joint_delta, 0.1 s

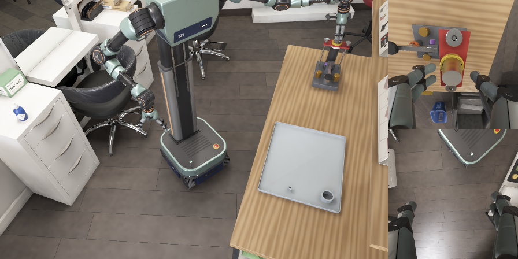R joints -49 31 119 22 -68 -34, 159 -338 816, 0 0 -100, 64 77 0, 126, tips 0 -75 146, 12 74 147, -12 74 147. L joints 46 59 38 -142 92 81, 453 760 1099, 10 8 -99, -56 83 1, 59, tips 0 39 146, 12 -38 147, -12 -38 147. Torso joints 850. Base. Camera 1266 -719 2129, -55 33 -77, 57 82 -6

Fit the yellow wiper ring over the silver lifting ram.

R500500500500501500500t500500500i500500500m500500500 L508506515499520504508t500505500i500495500m500496500 B500500500
